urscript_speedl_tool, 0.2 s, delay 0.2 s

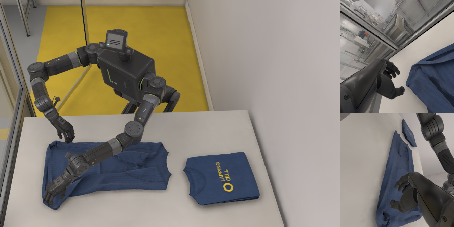R -432 1590 1153, -7 97 -25, 96 0 -28, 35, tips 15 22 124, 21 72 126, 4 71 125, -13 72 122, -27 73 110. L -413 1593 808, -6 96 -26, 89 18 43, 36, tips 15 -21 125, 21 -72 126, 4 -72 125, -13 -72 122, -28 -75 109. Base. Camera 2465, 6 76 65, 100 -8 0

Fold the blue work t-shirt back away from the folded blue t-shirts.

speedl(in_tool([0.018, 0.002, 0.054, -0.06, -0.02, -0.18]), a=5) # right
rq_move(163) # right
set_thumb([0.000, 0.000, 0.000]) # right
set_index([0.000, 0.000, 0.000]) # right
set_middle([0.000, 0.000, 0.000]) # right
set_ring([0.000, 0.000, 0.000]) # right
set_little([0.000, 0.000, 0.000]) # right
speedl(in_tool([0.007, 0.016, 0.050, -0.03, -0.05, 0.08]), a=5) # left
rq_move(157) # left
set_thumb([0.000, 0.000, 0.000]) # left
set_index([0.000, 0.000, 0.000]) # left
set_middle([0.000, 0.000, 0.000]) # left
set_ring([0.000, 0.000, 0.000]) # left
set_little([0.000, 0.000, 0.000]) # left
set_base([0.000, 0.000, 0.00])
